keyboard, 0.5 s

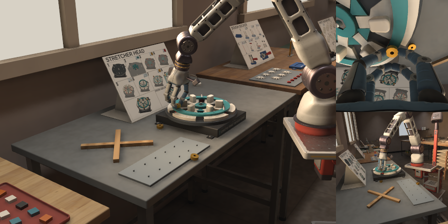R 16 488 1470, -20 97 14, -58 0 -82, 20, tips 19 -18 146, 18 19 146, -18 5 141, -18 -5 141. Base. Camera 584, -1 34 94, 100 2 0

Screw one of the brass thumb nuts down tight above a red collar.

> d13 w6 e55 x15
